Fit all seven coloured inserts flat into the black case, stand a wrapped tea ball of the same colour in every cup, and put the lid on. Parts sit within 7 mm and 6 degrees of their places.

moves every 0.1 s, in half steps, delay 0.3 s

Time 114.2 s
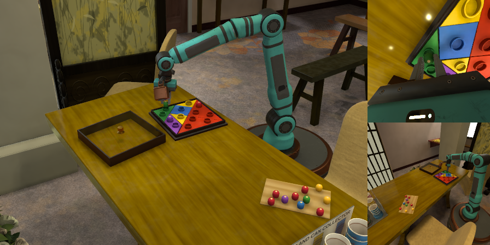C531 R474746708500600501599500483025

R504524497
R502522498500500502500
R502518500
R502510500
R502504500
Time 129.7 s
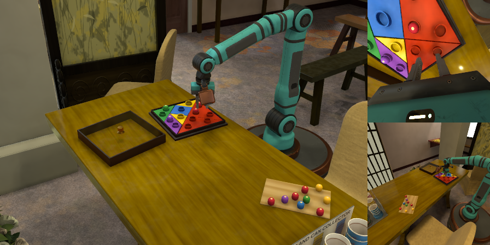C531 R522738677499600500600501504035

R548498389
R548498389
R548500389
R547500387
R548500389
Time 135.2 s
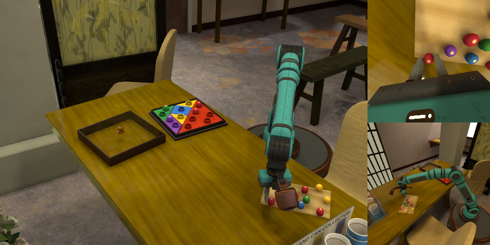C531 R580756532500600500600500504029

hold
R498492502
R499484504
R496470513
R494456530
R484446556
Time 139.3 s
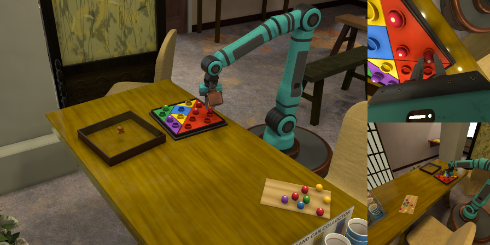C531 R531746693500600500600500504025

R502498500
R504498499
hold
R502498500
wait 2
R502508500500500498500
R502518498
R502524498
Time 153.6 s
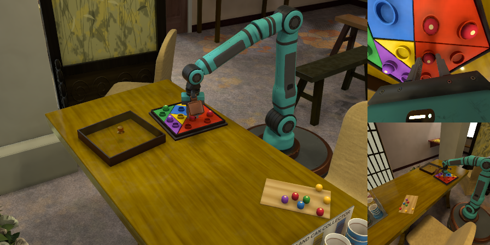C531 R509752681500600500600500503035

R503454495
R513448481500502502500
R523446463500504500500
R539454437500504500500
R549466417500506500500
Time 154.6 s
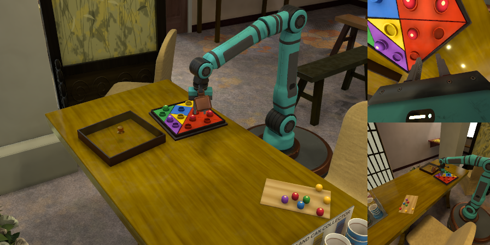C531 R519738664500600501600500499035

R563498396498506498500
R563500396500506498500
R563500394500506498500
R563500394498506500500
R563498394498506500500
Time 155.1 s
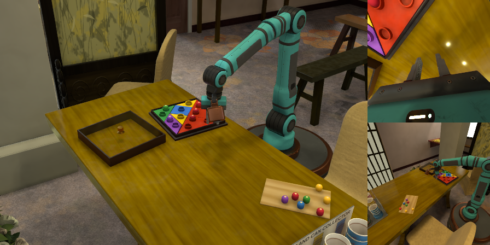C531 R533738640500600501600500494035

R563498396498506500500
R561498396498506498500
R561498396498506498500
R561500396500506498500
R563498396500506500500
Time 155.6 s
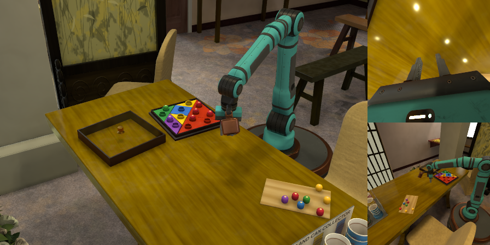C531 R547738616499600501599501489035

R561500396500506500500
R561498396498506500500
R561498396498506498500
R561498396498506498500
R562498398498506498500
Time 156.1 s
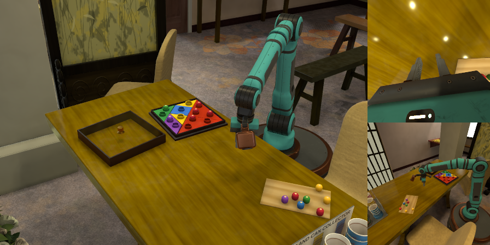C531 R561738591500600501599501485035

R562498398500506500500
R562498398500506500500
R562506398500506500500
R562514398498506498500
R562528398498506498500
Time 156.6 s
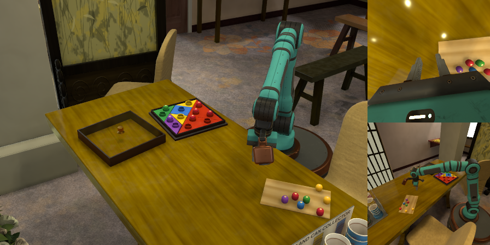C531 R575738567500600501598501480035

R560538401498506500500
R554546410500506500500
R545544426500506500500
R529536452
R517524474
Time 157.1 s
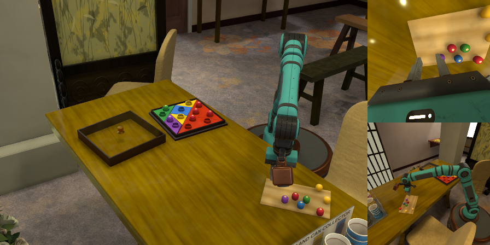C531 R589744543500600501597501475035

R507512493
R502502500
hold
hold
hold
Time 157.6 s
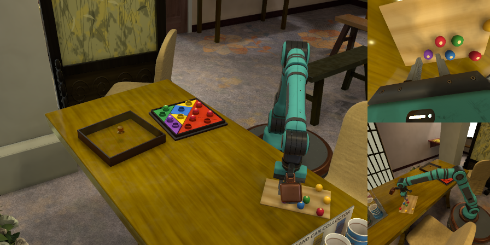C531 R594751534500600501596501473035

hold
R497496505
hold
hold
R501496504
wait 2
R500504502498502500500
R501514504
R501520504
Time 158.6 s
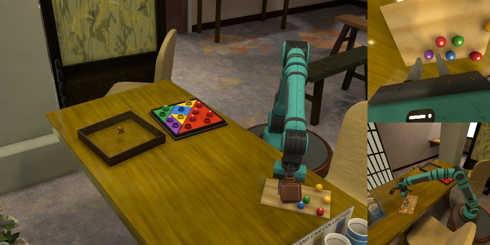C531 R594751535500600501596500473035

R501518504498500498500
R500514502
R500508502
R500502502
hold
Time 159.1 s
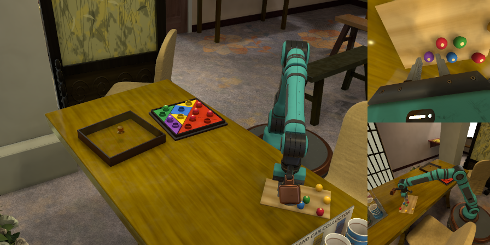C531 R594754535500600500596500472035

R500496502500500500497
hold
R500498502
R500498502500500500497
hold
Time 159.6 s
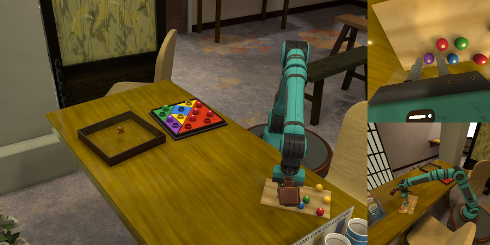C531 R594756535500600500596499472035

R500496502500500500497
hold
R499496504500500500497
hold
R500496502
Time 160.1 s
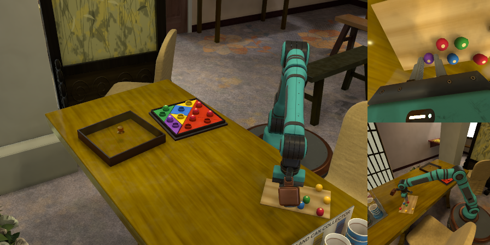C531 R594756535501600500596499472026

R500494502
R500486502
R499474504
R494456509
R485440519
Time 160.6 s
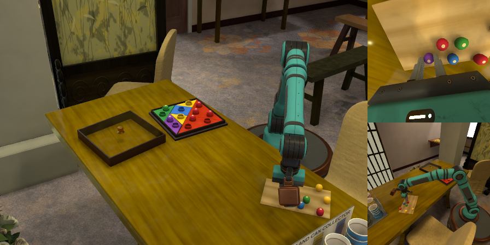C531 R594756535501600500596499472025

R469430541
R453426562
R436432582
R426444594
R423464598
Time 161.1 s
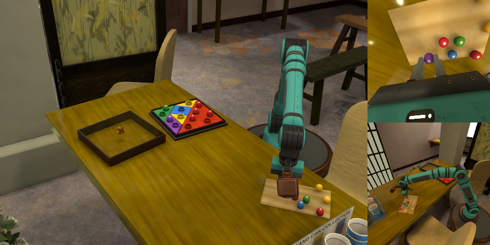C531 R591746538501600500596499472025

R423482598
R423492598500500502500
R421496599
R421496599
R421498599
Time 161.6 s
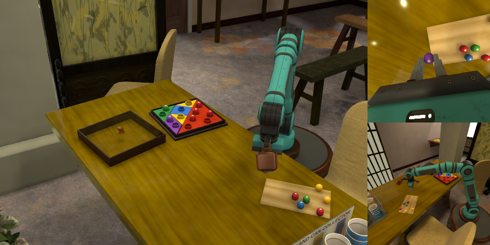C531 R575736558501600500596499472025

R423496598
R423496598
R423496598
R421498599
R421496599
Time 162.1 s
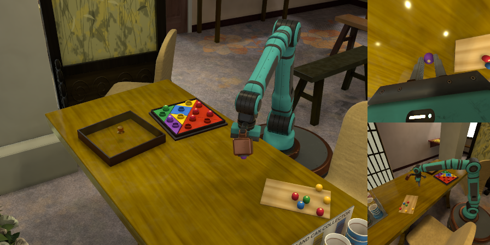C531 R557736580500600500596500472025

R421498599
R421496599
R423498598
R423498598
R423496596
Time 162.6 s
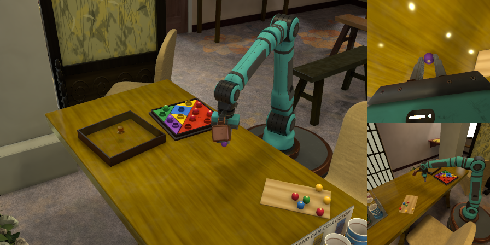C531 R539736602500600499596499472025

R421498599
R421498599
R421498599
R423498596
R423500596
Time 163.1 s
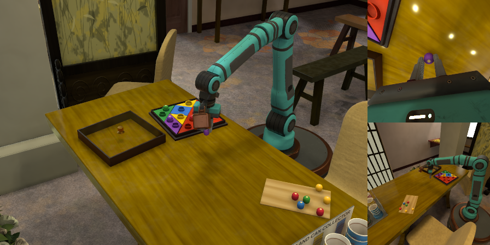C531 R521736625500600499596499472025

R423506596
R423516596
R424528594
R433538586
R443540572
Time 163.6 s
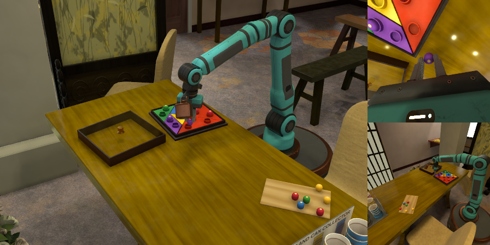C531 R504736647500600499596499472025

R463532550
R479524529
R492512512
hold
R502498500
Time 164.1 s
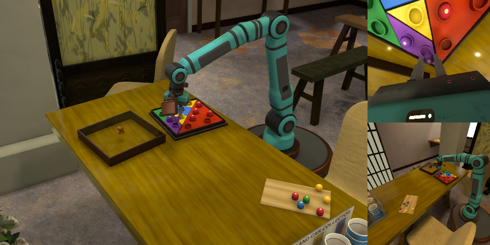C531 R489744665500600499596499472025

hold
hold
hold
hold
R504498499
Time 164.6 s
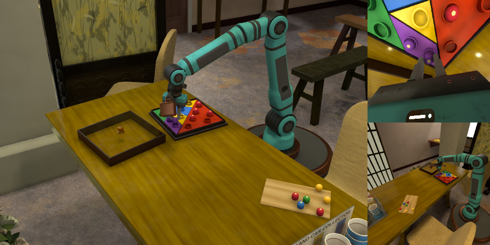C531 R488746666500600500596500472025

R504498497
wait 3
R502508500
R502518498
R502524498
R500522500
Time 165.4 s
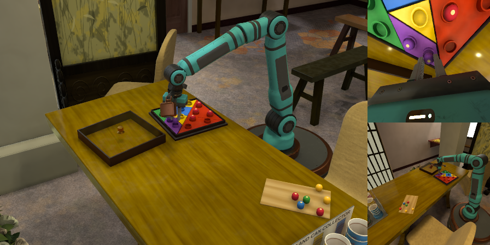C531 R488746666500600500596500472025

R500516502
R502510502
R502504500
R502502500500498500510
hold
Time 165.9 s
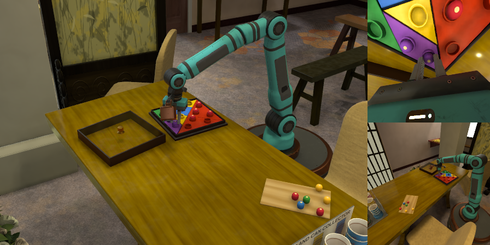C531 R488751666500600500596500472025

hold
hold
hold
R502488500
R502478500
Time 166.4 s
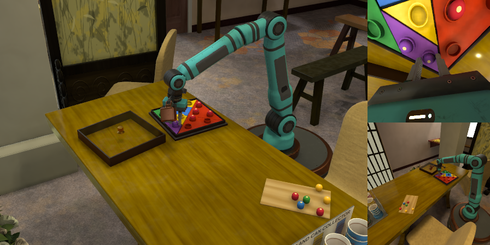C531 R488752666500600500596500473035

R504462499
R507452497
R520444486
R535446473
R560456454
R580468438
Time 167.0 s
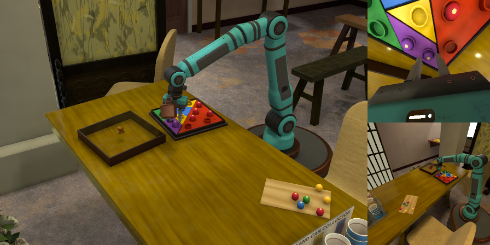C531 R488747665500600500596500473035

R592480429
R598492426
R597496424
R597498424
R597498424
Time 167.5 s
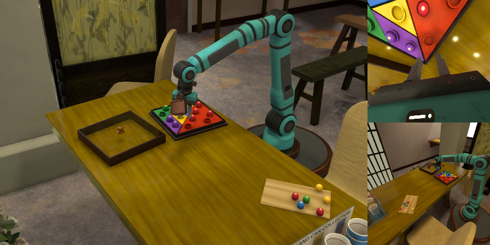C531 R502738655500600500596500473035

R597498424
R599498424
R597498424
R597498424
R597498424
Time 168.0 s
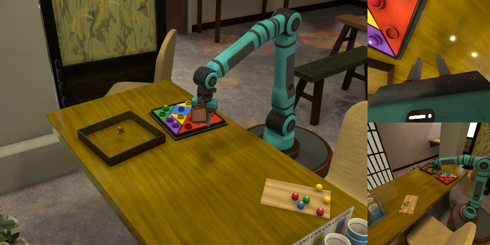C531 R523738637500600500596500473035

R597498424
R597498424
R597498424
R597498424
R597496424
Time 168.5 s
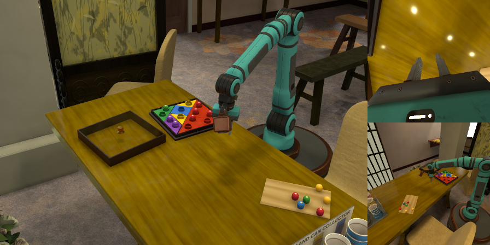C531 R546738619500600500596500473035

R597496424
R597498424
R598498426
R596498426
R596498426
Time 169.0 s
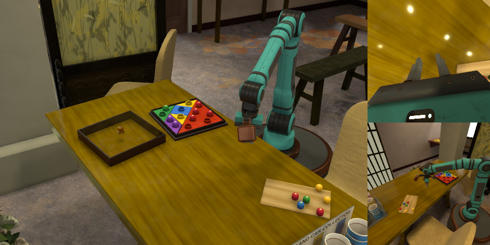C531 R568738602500600500596501473035

R595498425
R597496424
R598498426
R596500426
R596506426
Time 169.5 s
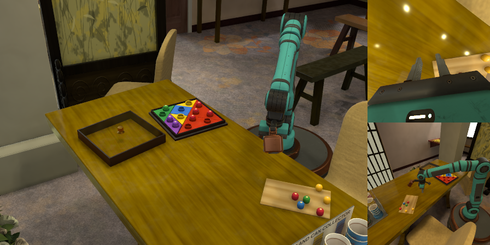C531 R590738584500600500596501473035

R595514425
R596526426
R594538429
R586544437
R571544446
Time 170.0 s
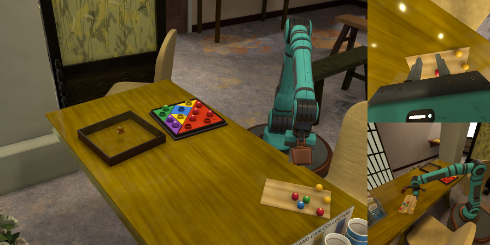C531 R612739566500600500596500473035

R548536464
R527528481
hold
R504504499
hold
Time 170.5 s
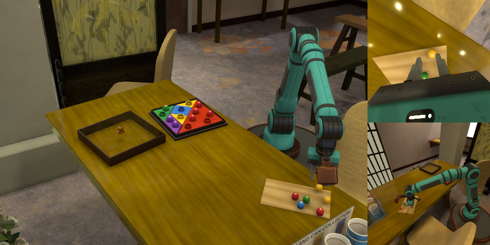C531 R630749552500600500596500473035

hold
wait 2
R499496504
hold
R499496504
hold
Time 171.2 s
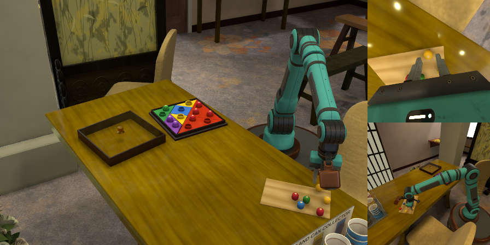C531 R631751551500600500596500473035

hold
R499506504500502500500
R499514504
R499520504
R501518504
R501514504
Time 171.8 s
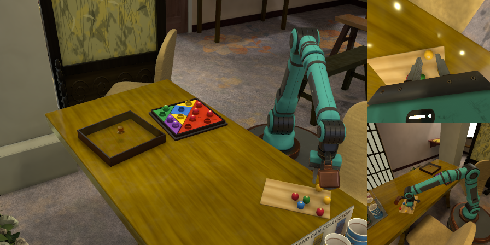C531 R631751551500600500596500473035

R500508502
hold
hold
R500498502500500500497
hold
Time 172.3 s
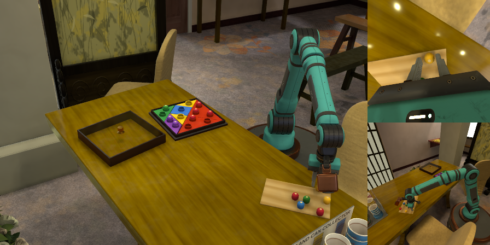C531 R631756552500600500596500472035

R500498502500500500497
hold
R501496504500500500497
hold
R500496502500500500497
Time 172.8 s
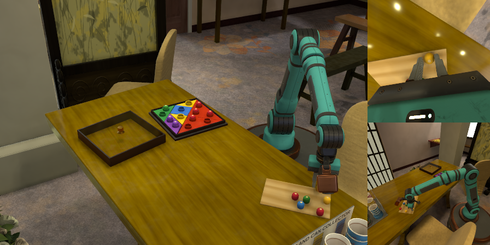C531 R631756551500600500596500472029

hold
R500496502
R501486504
R497476507
R489458516
R476448533
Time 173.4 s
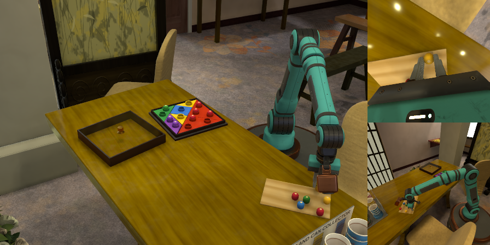C531 R631756552500600501596500472025

R458440559
R442440580
R431452595
R426466602
R424482604
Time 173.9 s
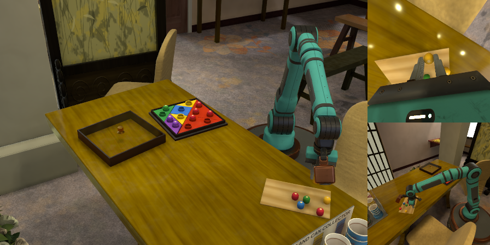C531 R627748557500600500596500472025

R425490606
R425496606
R424496604
R424496604
R424498604
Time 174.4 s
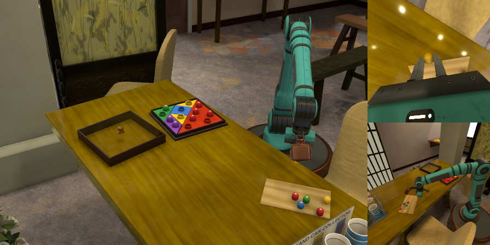C531 R610741579501600500596499472025

R425498606
R424498604
R424496604
R422496605
R422498605
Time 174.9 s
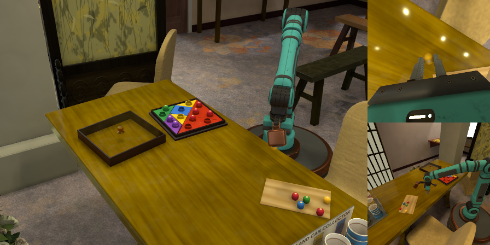C531 R593741603501600500596499472025

R422496605
R424498604
R424498604
R424498604
R422496605
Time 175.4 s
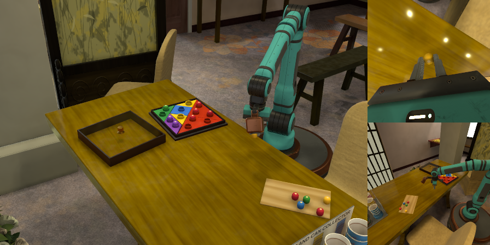C531 R576741627501600500596499472025

R422496605
R422496605
R424498604
R424498602
R424498602
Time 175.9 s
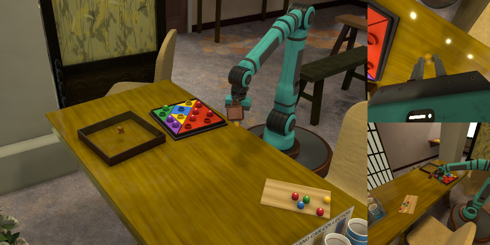C531 R558741650501600500596499472025

R422498605
R422498605
R422496605
R422496603
R422496605
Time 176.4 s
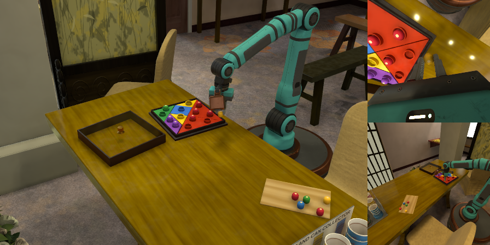C531 R541741674501600500596499472025

R422498605
R422500605
R422504603
R424510600
R430518593
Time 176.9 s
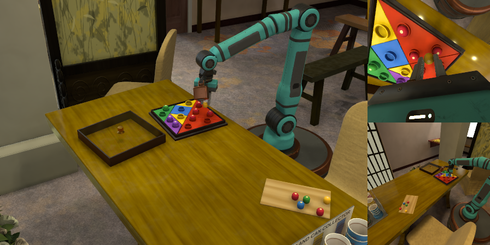C531 R524741698501600499596499472025

R440520579
R460520555
R475516531
R490508512
R497502505
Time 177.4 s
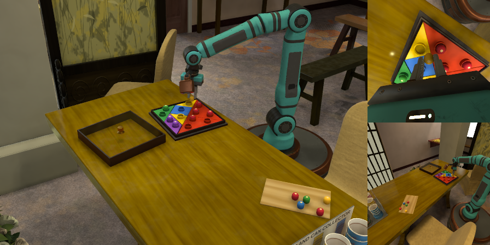C531 R508744719501600500596499472025

hold
hold
hold
hold
hold
R504498497
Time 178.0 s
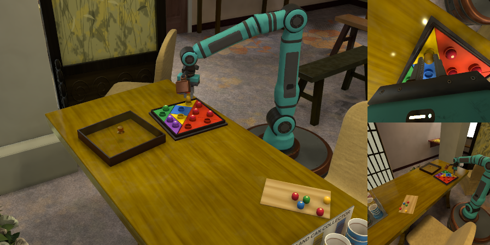C531 R504746724500600500596500472025

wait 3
R504506497498500500500
R506516497496498501500
R506522497
R504522499
R502516500
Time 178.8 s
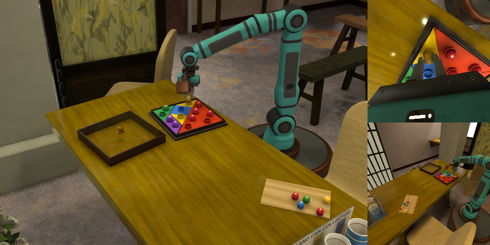C531 R504747723500600500596500472025

R502510500
R502504500
R502502500500500500510
hold
hold
